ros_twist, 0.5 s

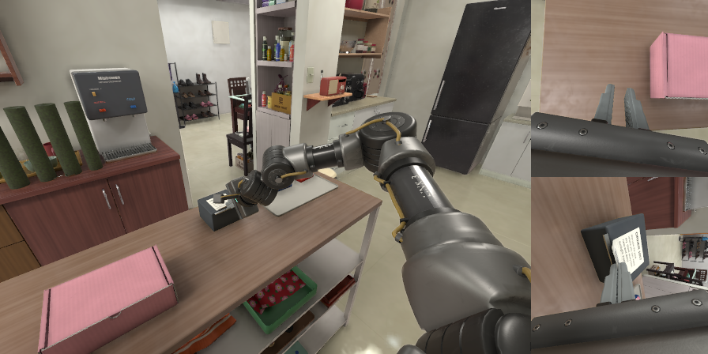R 690 -355 959, 76 1 -65, 65 1 76, 0. L 539 226 1004, 54 -10 -83, -19 -98 0, 17. Base. Head -38 28. Camera 122 -56 1395, 70 -54 -47, -62 -79 0

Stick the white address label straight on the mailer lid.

right_twist: {linear: {x: 0.018, y: 0.001, z: 0.060}, angular: {x: 0.00, y: 0.00, z: 0.00}}
right_gripper: {position: 0.000}
left_twist: {linear: {x: 0.053, y: -0.069, z: 0.001}, angular: {x: 0.01, y: 0.02, z: -0.74}}
left_gripper: {position: 0.014}
cmd_vel: {linear: {x: 0.000, y: 0.000}, angular: {z: 0.000}}
head: {pan: 0.00, tilt: 0.00}
